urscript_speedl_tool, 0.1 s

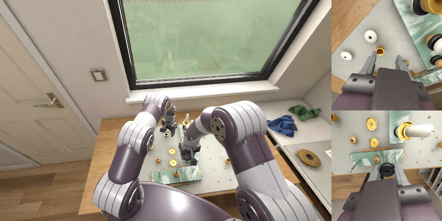R 115 698 311, 1 100 0, 98 -1 22, 42. L 24 815 535, 0 100 -1, 75 -1 -66, 56. Base. Camera 905, 0 74 67, 100 0 0

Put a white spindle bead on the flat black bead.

speedl(in_tool([0.010, -0.179, 0.022, -0.02, 0.06, -0.73]), a=5) # right
rq_move(168) # right
speedl(in_tool([0.116, -0.169, 0.034, 0.05, 0.07, -0.03]), a=5) # left
rq_move(103) # left
set_base([0.000, 0.000, 0.00])
